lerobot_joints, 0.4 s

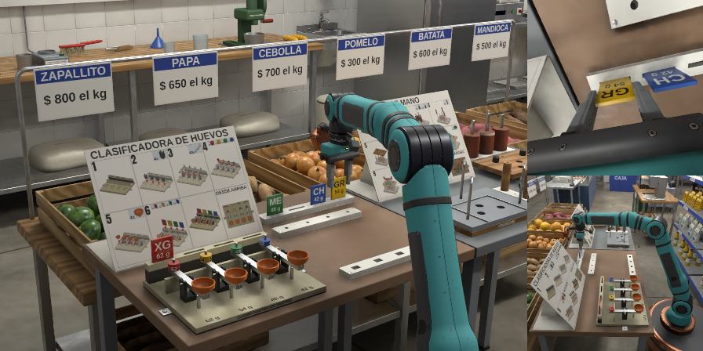R joints 15 22 75 0 82 -23, 857 -206 69, 0 0 -100, -14 99 0, 51. Camera -842 872 767, 85 -42 -32, -44 -90 0
{"j1.pos": 14.6, "j2.pos": 22.4, "j3.pos": 74.9, "j4.pos": 0.2, "j5.pos": 82.4, "j6.pos": -22.6, "grip.pos": 46}

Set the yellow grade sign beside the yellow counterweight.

{"j1.pos": 14.0, "j2.pos": 21.1, "j3.pos": 67.1, "j4.pos": 0.2, "j5.pos": 91.5, "j6.pos": -22.0, "grip.pos": 37}
